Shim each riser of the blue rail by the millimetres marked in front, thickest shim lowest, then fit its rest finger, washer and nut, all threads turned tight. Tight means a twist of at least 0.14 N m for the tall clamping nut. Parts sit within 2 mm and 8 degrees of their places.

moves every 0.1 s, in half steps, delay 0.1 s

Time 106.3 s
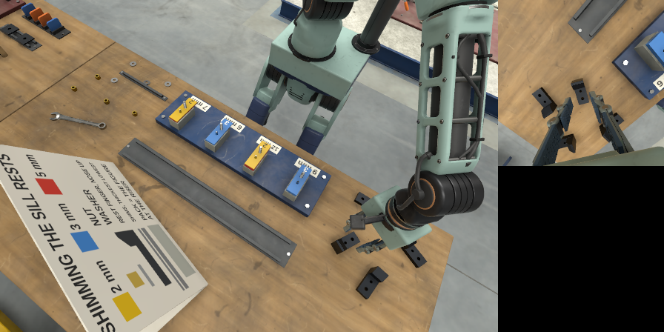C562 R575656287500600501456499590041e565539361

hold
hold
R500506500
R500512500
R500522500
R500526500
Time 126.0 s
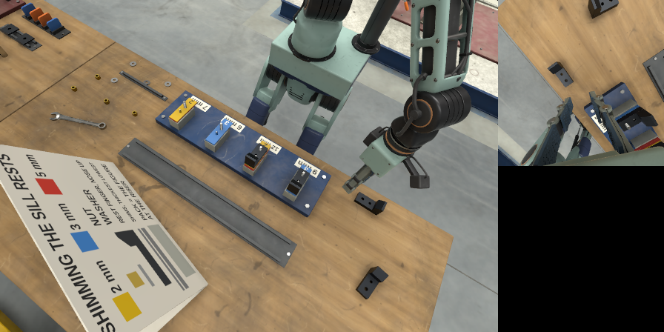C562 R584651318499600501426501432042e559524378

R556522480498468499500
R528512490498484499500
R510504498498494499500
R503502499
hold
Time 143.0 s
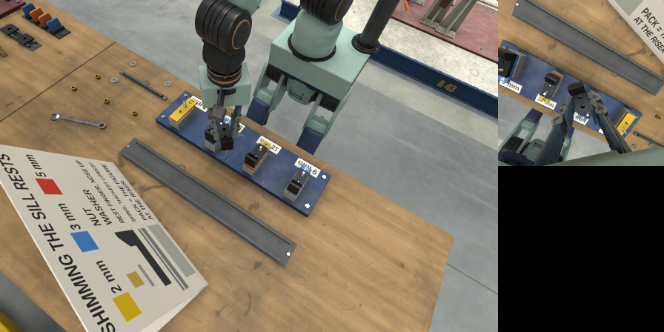C562 R489639351501600500400501493029e535515405

R407502587502562501500
R410506584502560501500
R415512579500558500500
R425518570500550500500
R447518549501536503500
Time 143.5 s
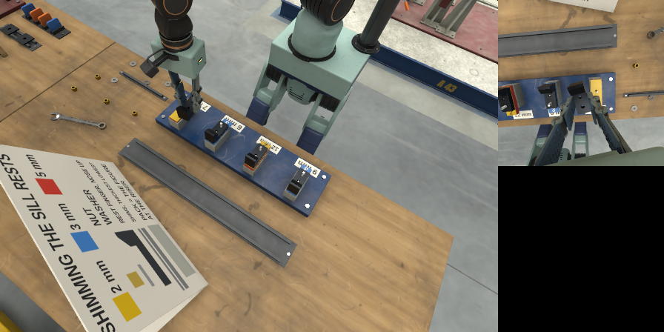C562 R466642373502600500411502546029e526517407

R471512527501520503500
R489504511
hold
R500498500500500500500
hold
hold
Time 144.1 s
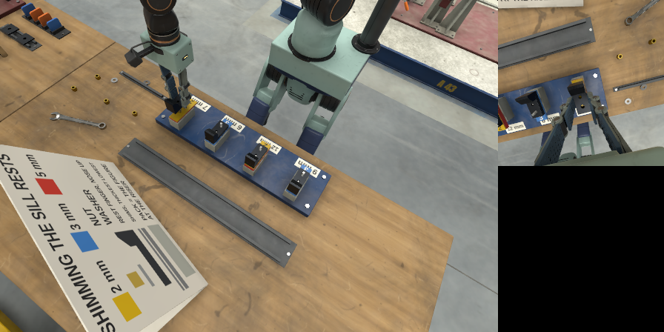C562 R462644377501600501416500554029e524518406

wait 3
R500500500499500502500
R500504500497500503500
R502506501495502502500
R502508501495502502500
R500508500
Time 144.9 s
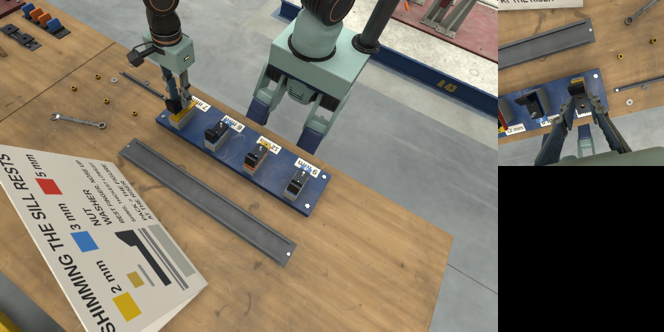C562 R462646377499600498417501555029e524518407

R500510500
R500510500
R500508500
R500508500
R500508500
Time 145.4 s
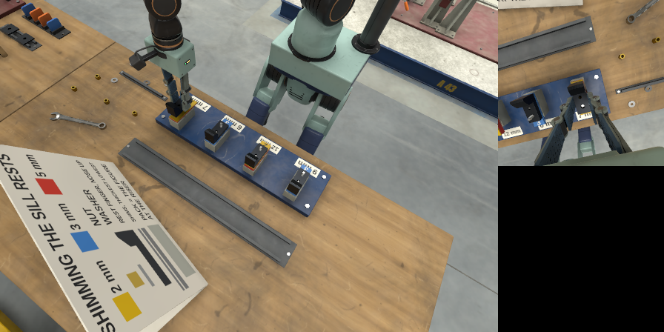C562 R462649377499600498417501555029e522519406

R500508500
R500508500
R500508500
R500508500
R502508501
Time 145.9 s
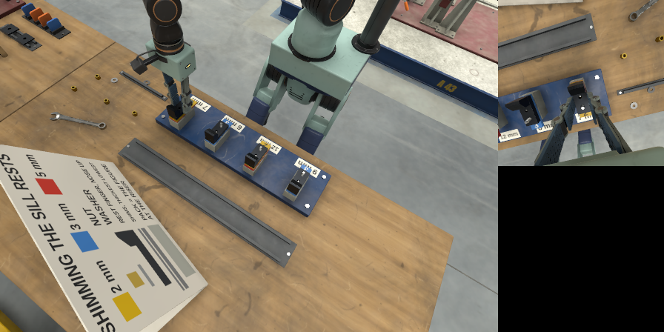C562 R462652377499600498417501555029e521520405

R502508501
R500506500
hold
R500498500500500500500
hold
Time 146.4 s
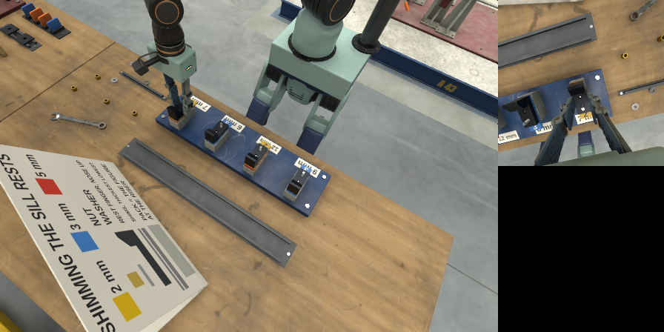C562 R462652377499600497417500555029e521520405

hold
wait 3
R500500500501500498512
hold
hold
hold
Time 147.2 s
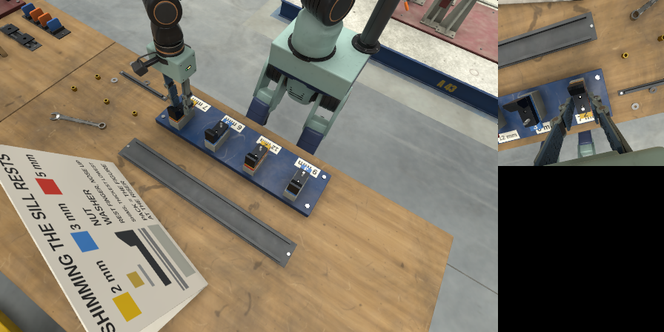C562 R462652377500600498417501555042e520520405

hold
R500490500
R499474502502500501493
R491456507
R479446515
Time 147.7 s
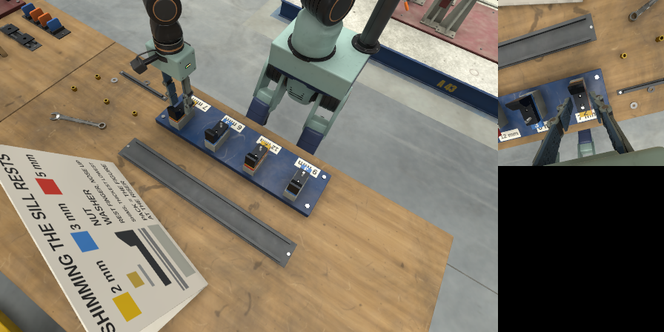C562 R462649377499600498417500555035e523519407

R453460530
R429486544
R412512554501498498500
R408526559
R407534561
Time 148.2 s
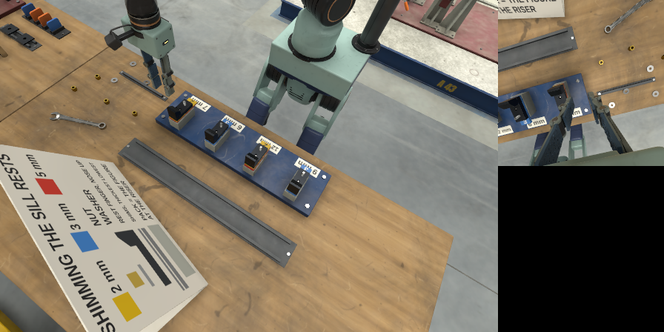C562 R445644388500600498416501554035e513523409

R405538560502500501500
R403538559
R403538559502500501500
R405536560
R406538558
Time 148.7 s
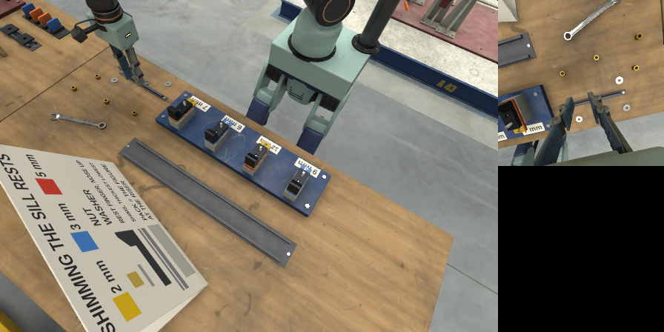C562 R420654404502600500416502554035e492539413

R415538553501500503500
R427538545
R448532530
R471524516501500503500
R489514506
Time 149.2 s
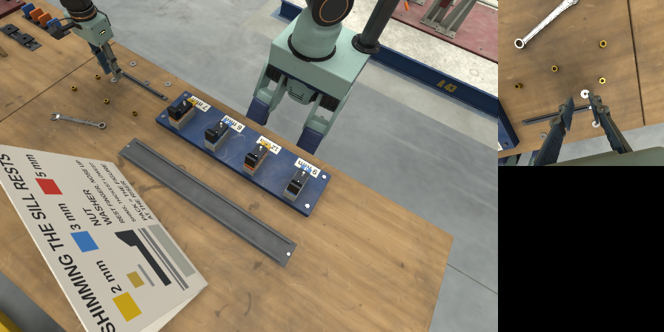C562 R401664416502600500416502554035e479555417

hold
hold
hold
hold
hold
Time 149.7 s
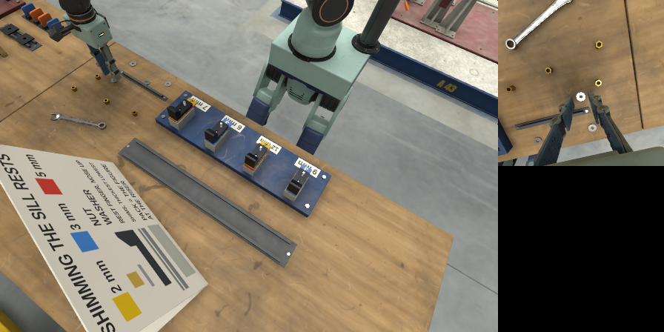C562 R400665416501600500416500554035e479555417

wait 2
R500502500
R500506500
R500508500
R500510500
R500510500
R500510500
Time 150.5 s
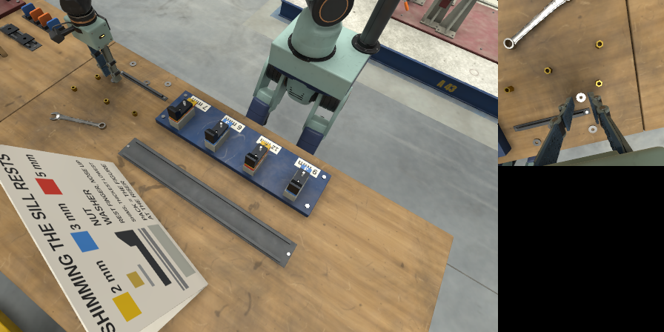C562 R400666416501600500416500554035e479556417

R500510500
R500510500
R500510500
R500510500
R500508500
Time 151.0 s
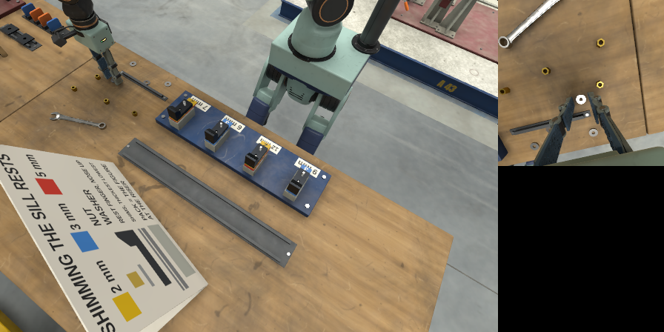C562 R400669416501600500416500554035e478557417

hold
R500504500500500500490
R500504500500500500490
R500504500500500500490
R500504500500500500489
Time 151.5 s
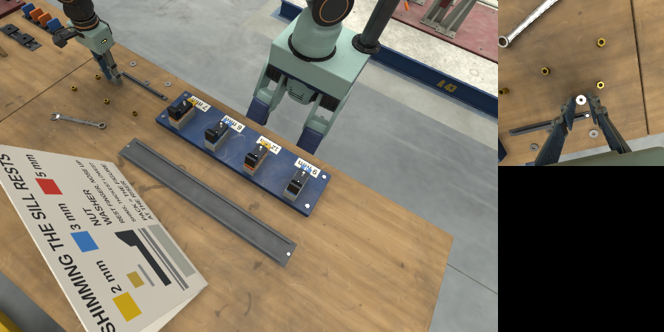C562 R400669416501600500416500554023e478557417

hold
hold
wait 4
R500494500
R503484499
R513464495
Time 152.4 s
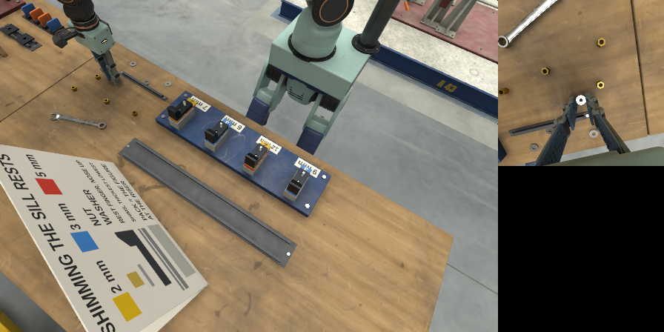C562 R400669416501600500416500554021e479556417

R528450486
R552446470
R575454456
R590460447501500498500
R597466445
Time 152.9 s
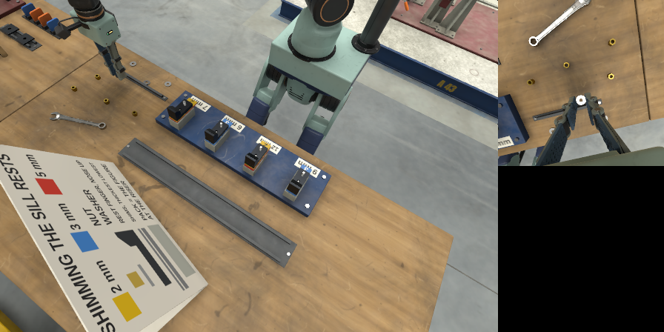C562 R413657409500600500416499554021e492539413

R600468444
R600468444
R598468442
R598468442
R598470444
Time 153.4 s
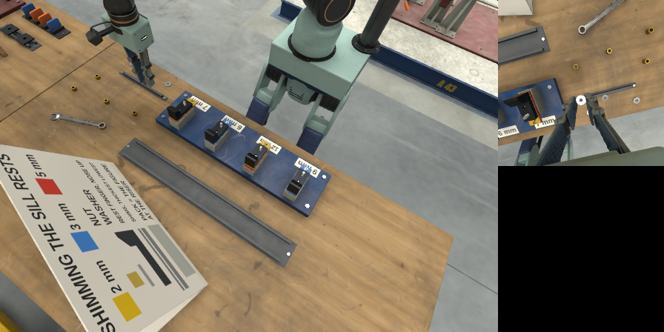C562 R440647394500600501416499554021e512523409

R597474445
R586486450
R569500460
R541512474
R521514487
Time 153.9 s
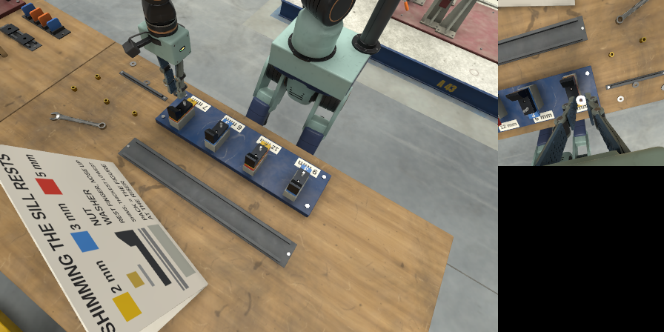C562 R462644381500600501416500554021e525517408

R509510495
hold
hold
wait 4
R500502500
R500504500
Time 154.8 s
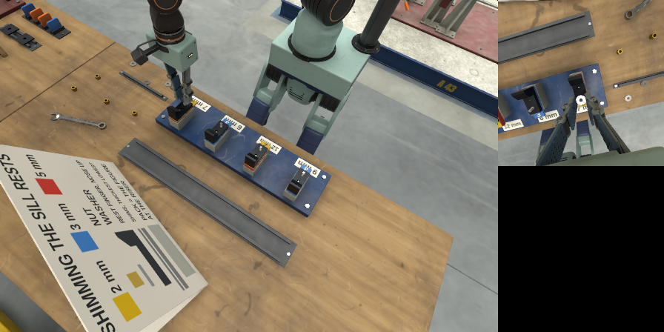C562 R464645380501600501416500554021e525517408

R500508500503500499500
R498510499
R498510499
R500510500
R502510501
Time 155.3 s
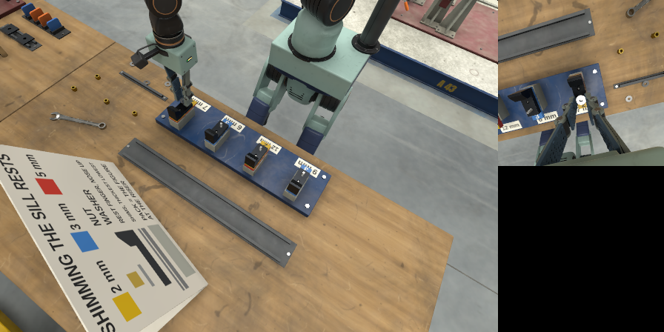C562 R464648380501600502416500554021e523519406

R500510500
R500510500
R500510500
R500508500
R500508500
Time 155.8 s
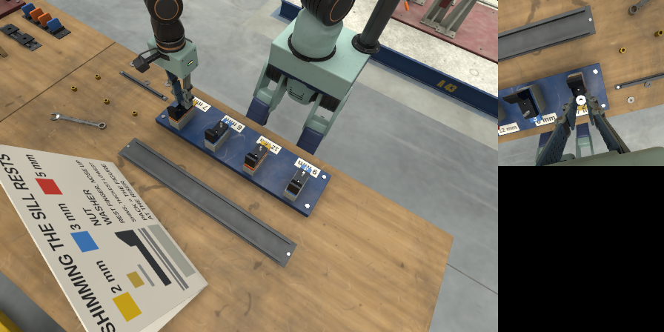C562 R464650380501600502416500554021e522519406

R500508500
hold
hold
R500500500
hold
hold
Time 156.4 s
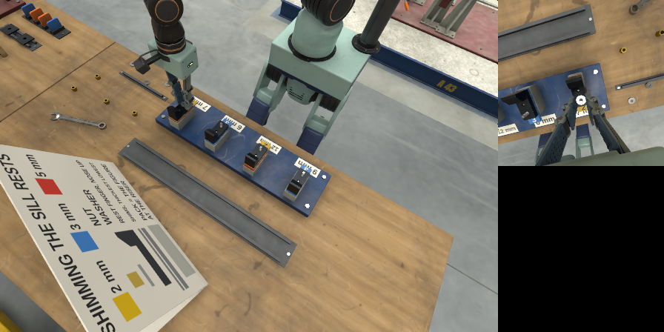C562 R464651380501600502416500554021e521519405

hold
R500500500500500500512
hold
hold
hold
R500496500
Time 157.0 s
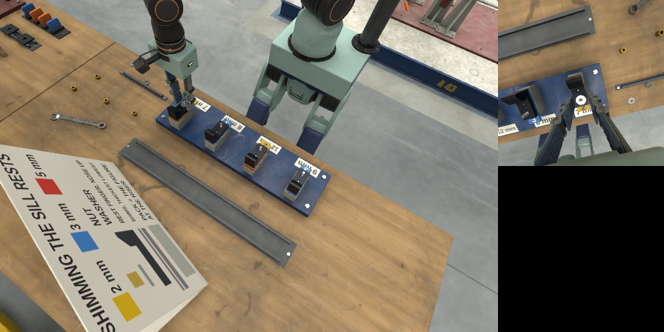C562 R464651380501600502416500554033e521519405

R499486502
R492474508
R480466522
R461470540
R442494560
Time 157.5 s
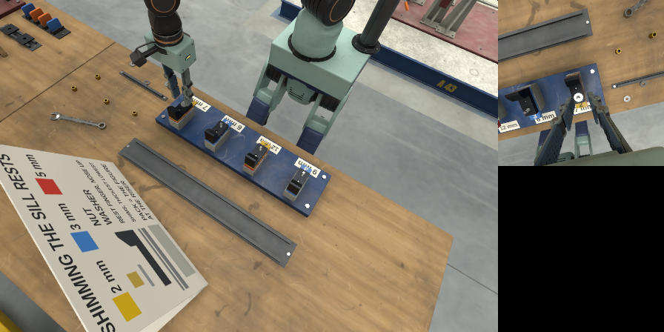C562 R461645383501600502416500554033e523518409

R428520572
R424538577
R424544577
R424546577499500502500
R428546574
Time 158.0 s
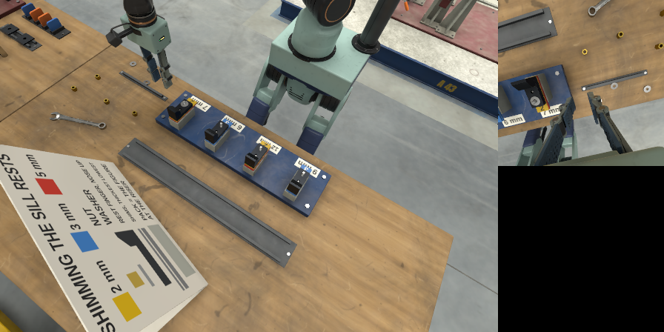C562 R442652403502600501416501554033e506527412

R433546567
R448542552
R466532534
R484520517
hold
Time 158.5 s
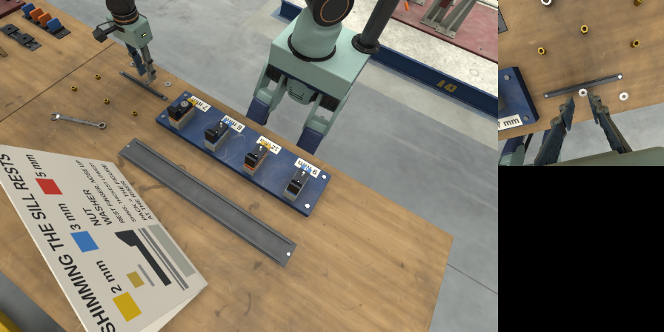C562 R428663417502600501416501554033e494536417

hold
hold
R498500499
hold
R500500500
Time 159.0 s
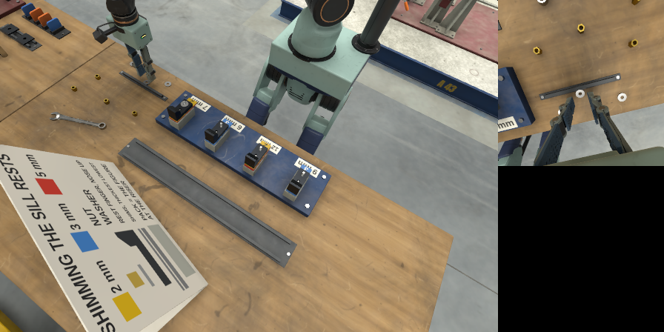C562 R428664417501600501416500554033e494536417

hold
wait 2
R500504500
R500506500
R501510498
R503512499
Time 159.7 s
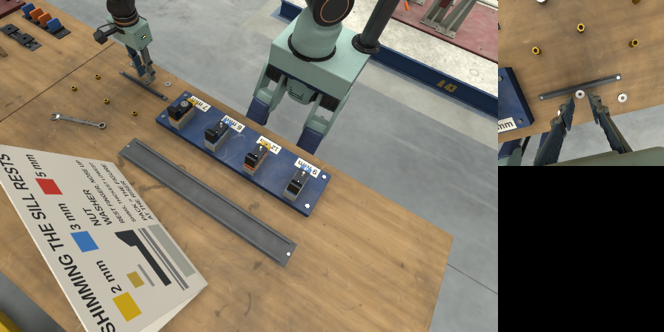C562 R428665417501600501416500554033e494536417

R502512501
R500510500
R500510500
R500512500
R500512500
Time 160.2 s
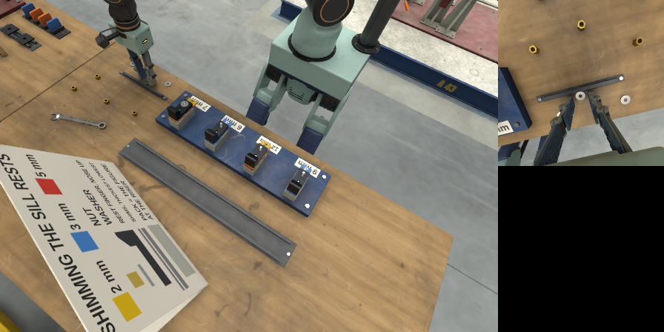C562 R428668417501600501416500554033e492538417

R500510500
hold
hold
R500502500500500500490
R500502500500500500490
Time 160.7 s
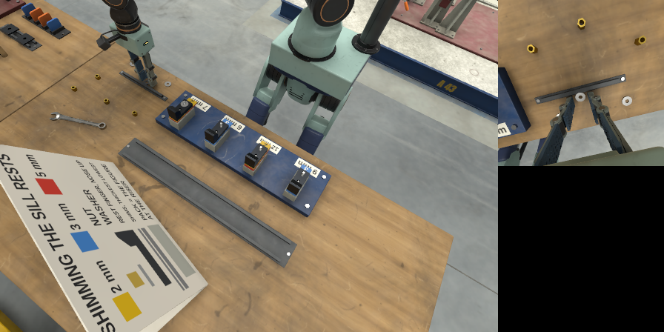C562 R428669417501600501416500554028e492538417

R500502500500500500486
hold
hold
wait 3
R500492500
R503478499
